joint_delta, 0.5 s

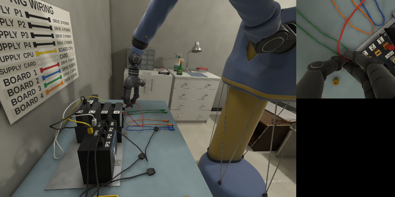R joints 145 53 90 107 41 11 146, 64 -936 867, 9 -7 -99, 72 -68 11, 0, tips 0 -8 178, 15 3 176, -15 1 176. Torso joints 685. Base. Camera 787 -901 1231, -91 9 -41, 7 100 7

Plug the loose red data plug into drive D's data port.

R497529484512475521581500t500508496i500501500m500499500
